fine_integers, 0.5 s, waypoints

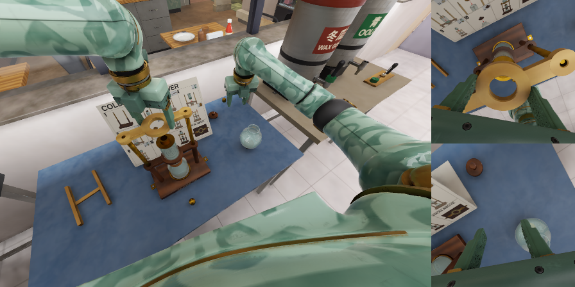R 563 -264 237, 19 -3 -98, -13 -99 1, 55. L 445 43 345, 1 0 -100, -46 -89 0, 79. Base. Camera 136 -24 637, 53 -18 -83, -33 -95 0
56345,-26396,23715,31017,-2061,2949,5473,44505,4279,34503,-30476,7477,-75,7886,0,0,0

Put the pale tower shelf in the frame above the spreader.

56310,-26438,23790,31051,-1864,2887,5473,44505,4279,33103,-30454,7527,-29,6879,-1,7,-9
